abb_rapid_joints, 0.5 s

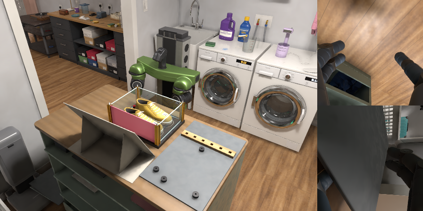R joints 56 10 46 52 -48 -96, 498 -500 80, 98 13 -15, 15 2 99, 66, tips 0 -48 145, 12 36 147, -12 34 147. L joints 77 -8 127 -29 -90 -140, 111 575 302, 0 0 -100, -57 82 0, 81, tips 0 50 146, 12 -48 147, -12 -49 147. Torso joints 23. Base. Camera 1474 1006 1748, -68 -49 -55, -59 81 0
T_ROB_R: MoveAbsJ [55.6,10.4,46.3,52.0,-48.3,-96.0], vmax, fine, tool0;
T_ROB_R: g_MoveTo 65.7;
T_ROB_R: Set_thumb [0.0,-48.1,145.1];
T_ROB_R: Set_index [11.5,35.5,146.9];
T_ROB_R: Set_middle [-11.5,33.7,146.7];
T_ROB_L: MoveAbsJ [76.6,-7.5,127.2,-28.5,-90.2,-139.7], vmax, fine, tool0;
T_ROB_L: g_MoveTo 81.5;
T_ROB_L: Set_thumb [0.0,49.9,145.6];
T_ROB_L: Set_index [11.5,-48.5,147.0];
T_ROB_L: Set_middle [-11.5,-48.8,146.9];
Set_torso [22.8];
Set_base [0.0,0.0,0.0];

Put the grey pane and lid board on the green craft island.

T_ROB_R: MoveAbsJ [56.6,9.6,47.7,55.4,-49.6,-98.8], vmax, fine, tool0;
T_ROB_R: g_MoveTo 56.4;
T_ROB_R: Set_thumb [0.0,-48.3,145.7];
T_ROB_R: Set_index [11.5,25.3,147.0];
T_ROB_R: Set_middle [-11.5,24.5,146.8];
T_ROB_L: MoveAbsJ [76.6,-7.6,127.1,-28.5,-90.2,-139.7], vmax, fine, tool0;
T_ROB_L: g_MoveTo 81.9;
T_ROB_L: Set_thumb [0.0,50.8,145.5];
T_ROB_L: Set_index [11.5,-48.6,147.0];
T_ROB_L: Set_middle [-11.5,-49.2,146.9];
